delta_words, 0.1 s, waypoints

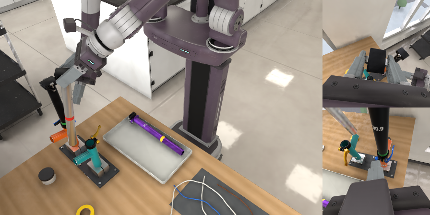R -339 666 717, -23 64 -74, -96 0 29, 0. L -270 422 556, -79 60 -12, -15 1 99, 48. Base. Camera 899, -2 70 71, 100 3 0

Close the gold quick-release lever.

R right 0 L right 1 down 2 away 2 tipaway 1 tipright 4 close 10 B500500500
